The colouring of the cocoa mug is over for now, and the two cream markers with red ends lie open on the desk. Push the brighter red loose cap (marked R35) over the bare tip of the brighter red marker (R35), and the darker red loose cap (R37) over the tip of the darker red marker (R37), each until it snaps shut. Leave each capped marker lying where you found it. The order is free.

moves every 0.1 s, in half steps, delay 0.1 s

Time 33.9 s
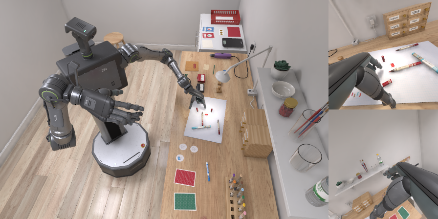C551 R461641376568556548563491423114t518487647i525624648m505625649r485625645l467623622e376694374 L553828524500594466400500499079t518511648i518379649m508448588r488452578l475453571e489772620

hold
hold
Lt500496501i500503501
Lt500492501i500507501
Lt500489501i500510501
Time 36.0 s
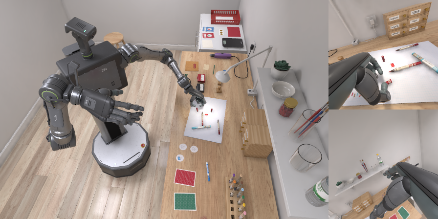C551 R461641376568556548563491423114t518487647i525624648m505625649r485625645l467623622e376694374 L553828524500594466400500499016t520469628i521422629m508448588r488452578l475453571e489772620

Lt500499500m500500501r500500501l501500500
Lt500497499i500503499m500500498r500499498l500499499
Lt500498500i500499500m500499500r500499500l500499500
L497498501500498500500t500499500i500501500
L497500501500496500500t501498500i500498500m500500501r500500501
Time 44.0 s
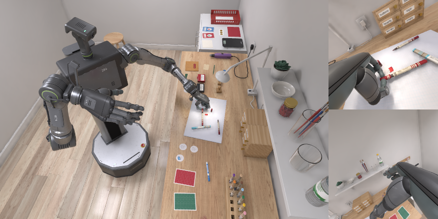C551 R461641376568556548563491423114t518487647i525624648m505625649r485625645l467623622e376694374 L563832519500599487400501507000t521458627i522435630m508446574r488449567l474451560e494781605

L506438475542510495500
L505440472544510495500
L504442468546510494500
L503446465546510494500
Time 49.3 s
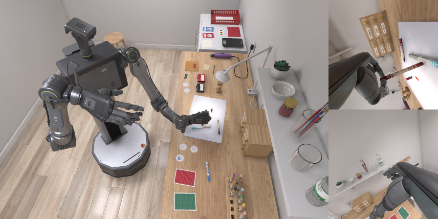C551 R460641376568556548563491423114t518487647i525624648m505625649r485625645l467623622e376693374 L559801485536534587407502537000t521458628i522434630m508446575r488449567l474451561e474805517

hold
L505498516483496507500
L512498535469494513500
L518500550458490514500i501505497
L516504554457490516500t500495498i501506497r500500499
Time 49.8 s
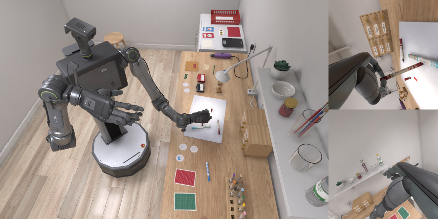C551 R460641376568555548563491423114t518487647i525624648m505625649r485625645l467623622e376693374 L561801488532544584406502535000t521458628i522434630m508446575r488449567l474451561e480804522

L514506553458488514500t500494497i501507496
L513508552458488514500t501493497
L509514551458488514500t501492496i502508495
L509516551456488511500t501491496i502509495
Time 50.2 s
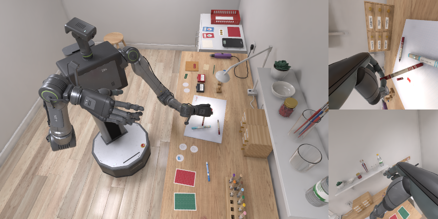C551 R461641376568556548563491423114t518487647i525624648m505625649r485625645l467623622e376693374 L563804496522566571404502528000t521458628i522435630m508446575r488449567l474451561e491801536

L505520550456488511500
L505522550456488511500t501490496m500500499
L502526547456490511500
L500528546457490509500
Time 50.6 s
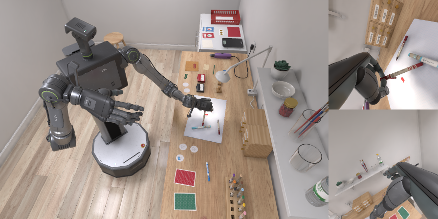C551 R461641376568556548563491423114t518487647i525624648m505625649r485625645l467623622e376693374 L564809504513584553402502521000t521457628i523435630m508446575r488449567l474451561e498796555

L497532543455488509500
L495534542455488509500
L493536540456488507500
L492540537456490507500
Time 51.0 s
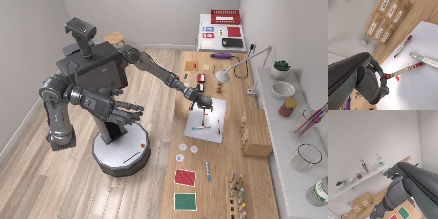C551 R461641376568556548563491423114t518487647i525624648m505625649r485625645l467623622e376693374 L564816510506595531401501514000t522457628i523435630m508446574r488449567l474451561e501791575

L489544534454490506500
L488546532454488506500
L487550527455488504500
L488552525455490502500
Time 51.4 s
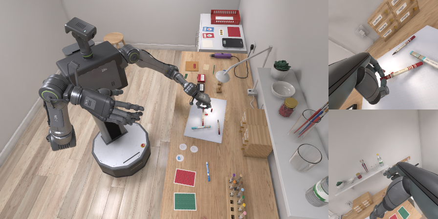C551 R461641376568556548563491423114t518487647i525624648m505625649r485625645l467623622e376693374 L562824515501600505400500507000t522457628i523435630m508446574r488449567l474451561e498785594

L491550520460492502500
L494546517464496501500
L497540510473498500500
L498536508481500500500
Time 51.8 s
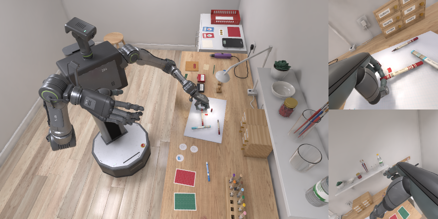C551 R461641376568556548563491423114t518487647i525624648m505625649r485625645l467623622e376693374 L561832517499599485400500503000t521457628i523435630m508446574r488449567l474451561e494783603

L499524504t500492496
L499510502494500498500t500495498i500506497
Lt500496498i500505497m500500501
hold
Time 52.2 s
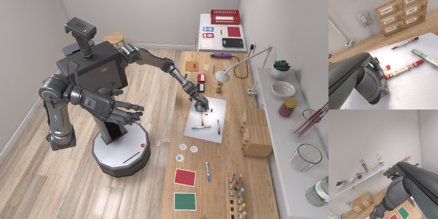C551 R461641376568556548563491423114t518487647i525624648m505625649r485625645l467623622e376694374 L561837517499597476400500503000t521457628i522435630m508446574r488449567l474451561e490783606

hold
Li501505498
hold
L496498499
hold
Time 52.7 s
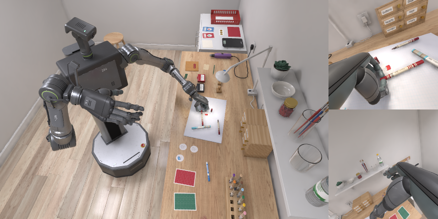C551 R461641376568556548563491423114t518487647i525624648m505625649r485625645l467623622e376694374 L561837517499597476400500503000t521458628i522435630m508446575r488449567l474451561e490784606

L496500499
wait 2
Lt500498499i500503499
Lt500500501i500501500
Lt500501500i500499500
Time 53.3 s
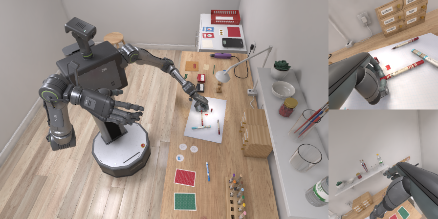C551 R461641376568556548563491423114t518487647i525624648m505625649r485625645l467623622e376694374 L561837517499597476400500503000t521458628i522434630m508446575r488449567l474451561e490784606

hold
Lt500501500i500499500
Lt500501500i500499500
Lt500505500i499494500m500500501r500500501
Lt500510500i499488499m500501506r500500504l501502503
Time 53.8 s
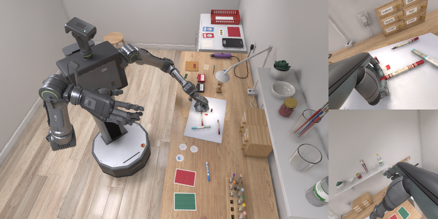C551 R461641376568556548563491423114t518487647i525624648m505625649r485625645l467623622e376694374 L561837517499597476400500503003t521460628i522433630m508446575r488449567l474451561e490784606

Li499489499m500502509r500503507l501502507
Lt500504500i499494499m500502509r500502504l500501505
Li499500500m500500506r500503505l500501502
Lt500499500i500502500m500500504r500502504l500500502
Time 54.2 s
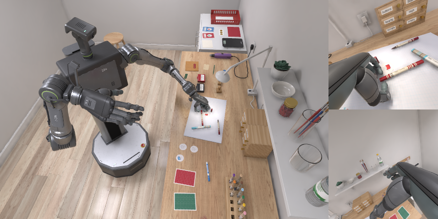C551 R461641376568556548563491423114t518487647i525624648m505625649r485625645l467623622e376694374 L561837517499597476400500503016t521468628i521421629m508448585r488451573l474452566e490784606

Lt500499500m500500503
Lt500498500r500500503l500500503
hold
Lt500498500l500500502
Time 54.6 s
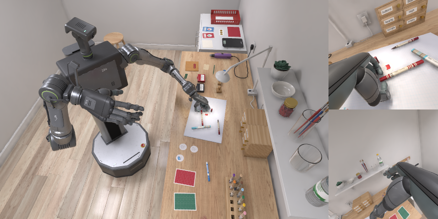C551 R461641376568556548563491423114t518487647i525624648m505625649r485625645l467623622e376693374 L561837517499597476400500503012t521466628i521423629m508448588r489453578l474453570e490784606

hold
L497494501l501500501
L498490499502500501500l501501501
L498482499
L497470497506500500500
L497454495513500498500
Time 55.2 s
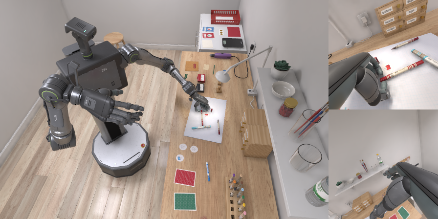C551 R461641376568556548563491423114t518487647i525624648m505625649r485625645l467623622e376694374 L561836517499597477400500503011t521465628i521423629m508448588r489453578l475454571e491783606

L497438491520502498500
L497428489521502499500
L497430489523502499500
L497436489523502499500
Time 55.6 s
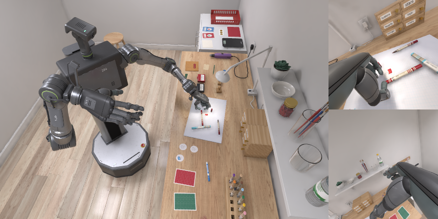C551 R461641376568556548563491423114t518487647i525624648m505625649r485625645l467623622e376694374 L561826516500599487400501504011t521465628i521423629m508448588r489453578l475454571e497780602

L497452491519500500500
L496470492
L497486497504500501500
hold
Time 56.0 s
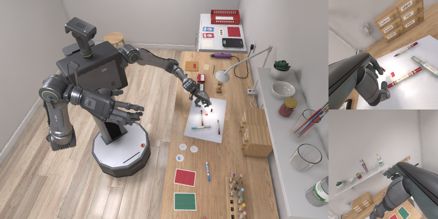C551 R461641376568556548563491423114t518487647i525624648m505625649r485625645l467623622e376694374 L560819515501600496400501504011t521465628i521423629m508448588r489453578l475454571e501780598

hold
hold
hold
Lt500503505i499495507
Lt500516515i497481517
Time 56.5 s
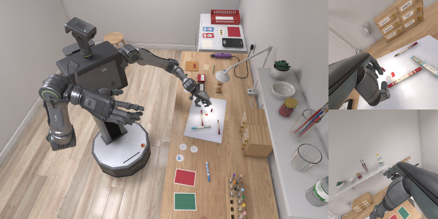C551 R461641376568556548563491423114t518487647i525624648m505625649r485625645l467623622e376693374 L560818515500600497400500504012t521465628i521423630m508448588r489453578l475454571e501779597

Lt501532520i496464519
Lt499539514i499464511
Lt499532504i501474500
Lt497517499
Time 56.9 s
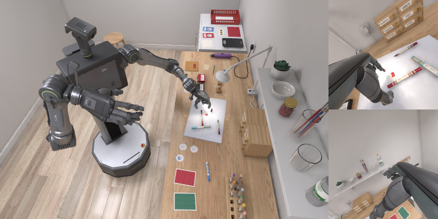C551 R461641376568556548563491423114t518487647i525624648m505625649r485625645l467623622e376693374 L560818515500600497400500504068t520502649i517383650m508448588r489453578l475454571e501779597

Lt498507499
hold
hold
hold
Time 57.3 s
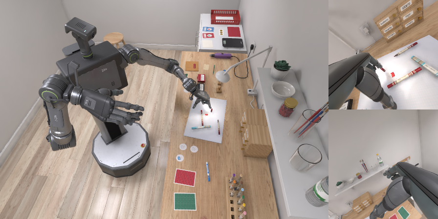C551 R461641376568556548563491423114t518487647i525624648m505625649r485625645l467623622e376693374 L560818515500600497400500504079t518512647i518381649m508448588r489453578l475454571e501779597

hold
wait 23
L501498498504500499500t500494502i500499500
L503498497509500499500t500490501i500503500
L508498494515500499500t500488501i500506500
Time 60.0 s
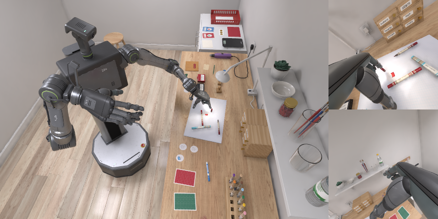C551 R461641376568556548563491423114t518487647i525624648m505625649r485625645l467623622e376693374 L561818515500600498400500504077t518510648i518381650m508448588r489453578l475454571e501780597

L513496492521502499500t500488500i500509500
L514496490523502499500t499490500i499509500
L514498490526502498500t499490500i499510500
L514498490526500498500t500489500i500510500
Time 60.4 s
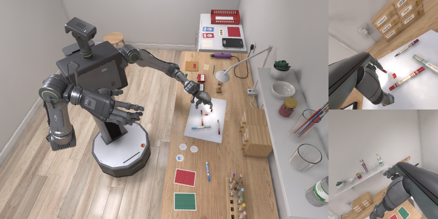C551 R461641376568556548563491423114t518487647i525624648m505625649r485625645l467623622e376693374 L564818514501599511400500505055t518494648i518394650m508448588r489453578l475454571e502785586

L516498490526500498500t500489500i500509500
L516498490526500498500t500490500i500509500
L516498490526502498500t500491500i500510500
L514498490526502498500t500491500i500511500
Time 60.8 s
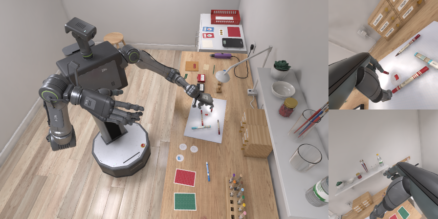C551 R461641376568556548563491423114t518487647i525624648m505625649r485625645l467623622e376693374 L567818513502596526400501505036t518481648i518406650m508448588r489453578l475454571e502789575

L514500490526502498500t500491500i500511500
L514500490526500498500t500491500
L516500490526500498500t500497500i500507500
L514502490526502498500t500496500
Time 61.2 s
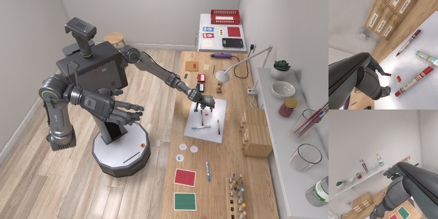C551 R461641376568556548563491423114t518487647i525624648m505625649r485625645l467623622e376693374 L569819512503592539400500506022t518472648i518416650m508448588r489453578l475454571e502792567

L516502490526502498500t500498499i500506499
L514502490526502498500t500498500i500501500
L514502490524502497500t500499500
L514502490524502497500i500498500
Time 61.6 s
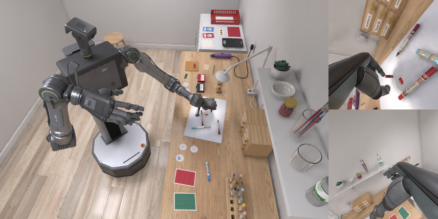C551 R461641376568556548563491423114t518487647i525624648m505625649r485625645l467623622e376693374 L572819511504585553400500507017t518470648i518420650m508448588r489453578l475454571e501794556

L516504490524502497500
L516504490526502498500
L516504490526502498500
L514504490526502498500
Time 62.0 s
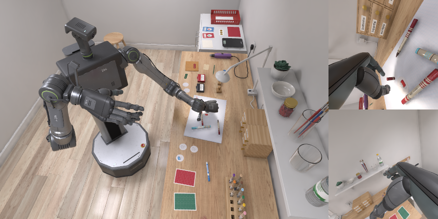C551 R461641376568556548563491423114t518487647i525624648m505625649r485625645l467623622e376693374 L576820509505575566400500508018t518469648i518419649m508448588r489453578l475454571e499796545

L514502490524502497500
L511502493522500497500
L508500494516500497500
hold
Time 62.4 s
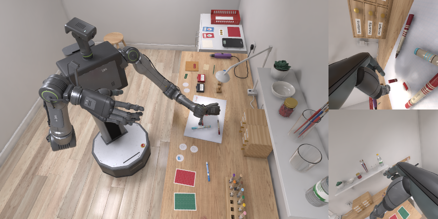C551 R461641376568556548563491423114t518487647i525624648m505625649r485625645l467623622e376693374 L578820508506566574400500508018t518469648i518419649m508448588r489453578l475454571e499796539

L500498500504502499500
hold
hold
hold
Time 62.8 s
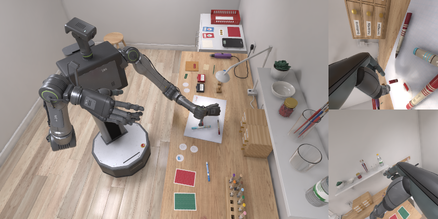C551 R461641376568556548563491423114t518487647i525624648m505625649r485625645l467623622e376693374 L579821508506564576400500509018t518469648i518419649m508448588r489453578l475454571e498796537

L499502504
L501508511
L502516520
L502522526
L502528528
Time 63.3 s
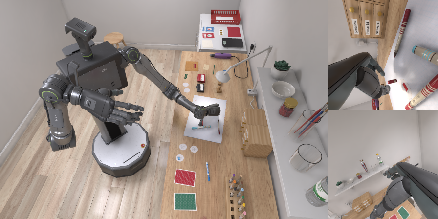C551 R461641376568556548563491423114t518487647i525624648m505625649r485625645l467623622e376693374 L579823510507564576400500509018t518469648i518419649m508448588r489453578l475454571e498796538

L502528528
L503522524
L500516519
hold
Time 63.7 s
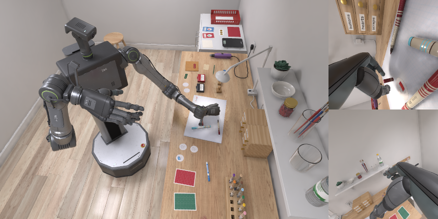C551 R461641376568556548563491423114t518487647i525624648m505625649r485625645l467623622e376693374 L580828515506564577400500509018t518469648i518419649m508448588r489453578l475454571e497797542

L498502506
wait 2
L498498499
hold
Lt500496500i500504500
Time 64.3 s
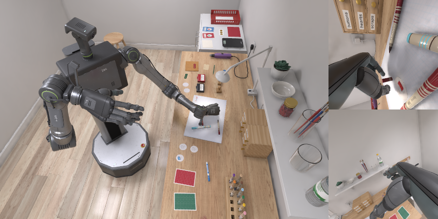C551 R461641376568556548563491423114t518487647i525624648m505625649r485625645l467623622e376693374 L581829516507564576400500509018t518469648i518419649m508448588r489453578l475454571e497797543

Lt500494500i500505500
Li500506500
Lt500495500i500506500
Lt500495500i500506500
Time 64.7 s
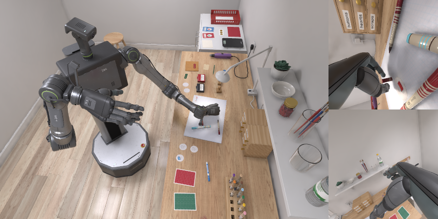C551 R461641376568556548563491423114t518487647i525624648m505625649r485625645l467623622e376693374 L581829515507564576400500509009t518463648i518425650m508448588r489453578l475454571e497797543

Lt500495500i501506500
Lt500495500i501506500
Lt500495500i501506500
Lt500497500
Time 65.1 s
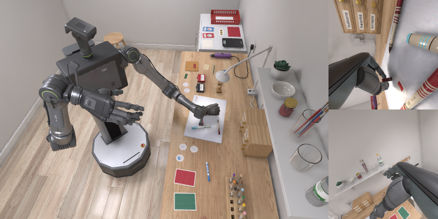C551 R461641376568556548563491423114t518487647i525624648m505625649r485625645l467623622e376693374 L581829515507564576400500509001t518459649i519431650m508448588r489453578l475454571e497797543

Lt501494498i501507498m500500499l500500499
Lt501488496i502512495m500500496r500500497l500500497
Lt502483494i503516493r500500496l501500497
L497492501498500499500m500500496l501499497
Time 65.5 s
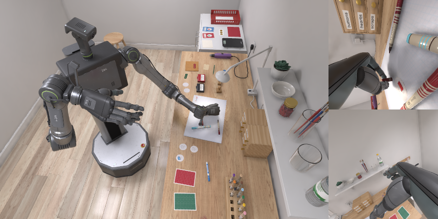C551 R461641376568556548563491423114t518487647i525624648m505625649r485625645l467623622e376693374 L581829515507564576400500509000t518457648i520433649m508448585r489453576l475454569e497797543

L497484501494500500500t501483494i502517494m500500496r500500496l501499497
L499476502487500500500m500500496l501499497
L502472501477500501500m500500496r500500497l500500497
L504472499470500503500t502484495m500500496r499499497l500500497
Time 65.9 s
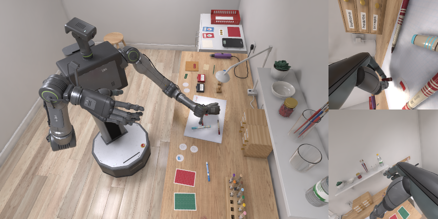C551 R461641376568556548563491423114t518487647i525624648m505625649r485625645l467623622e376693374 L581827515507568573400500509000t518457648i519433650m508448581r489453572l475453565e498797545

L507474498465498504500
L509478499461498504500m500500497r499499497l500499497
L511484497459500504500m500499497
L514488496455500502500
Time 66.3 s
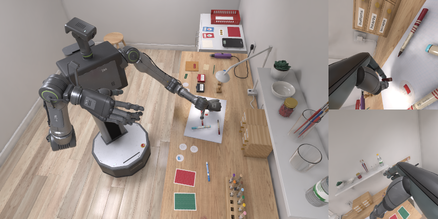C551 R461641376568556548563491423114t518487647i525624648m505625649r485625645l467623622e376693374 L582824514505582558400500508000t517457648i519433650m508448577r488452569l475452562e502793553

L514492494455500504500m500499498r500498499l500499499
L514492494453500504500
L516494495453500504500
L516494495453500504500r500498499l500499500
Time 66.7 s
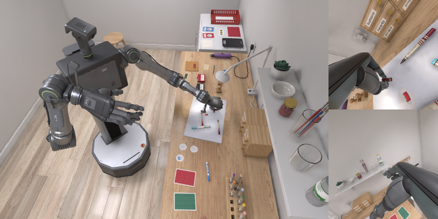C551 R461641376568556548563491423114t518487647i525624648m505625649r485625645l467623622e376693374 L585824512503595531400500509000t517457648i519433650m508447575r488450567l474451561e508786567

L516496495453500504500
L514496494453500504500
L514498496453500504500
L514500496451500503500
